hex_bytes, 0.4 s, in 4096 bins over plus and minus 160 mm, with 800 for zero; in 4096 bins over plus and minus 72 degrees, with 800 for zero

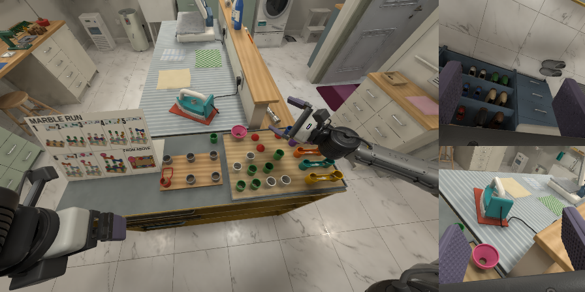R 204 348 343, -75 2 67, 53 -58 62, 94. L -238 319 0, 0 100 0, 95 0 31, 94. Base. Head -18 57. Camera 658, 0 84 54, 100 0 0

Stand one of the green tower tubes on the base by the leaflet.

6687858447686908FF000800800800800800800000800800800800800
